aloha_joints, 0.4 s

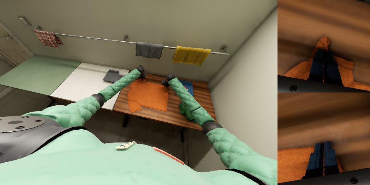R joints 34 20 -45 82 24 -77 38, 870 -118 17, 35 0 -94, 0 -100 0, 5. L joints 36 21 -43 75 24 -70 34, 927 177 17, 43 0 -90, 1 -100 0, 4. Torso joints 857. Base. Camera 135 18 826, 57 14 -81, 24 -97 0
[0.624, 0.373, -0.746, 1.317, 0.414, -1.224, 0.592, 0.04, 0.590, 0.357, -0.790, 1.427, 0.422, -1.352, 0.670, 0.04, 0.857, 0.000, 0.000, 0.000]

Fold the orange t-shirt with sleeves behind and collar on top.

[0.622, 0.386, -0.740, 1.359, 0.412, -1.249, 0.601, 0.05, 0.583, 0.365, -0.786, 1.454, 0.415, -1.354, 0.678, 0.06, 0.857, 0.000, 0.000, 0.000]
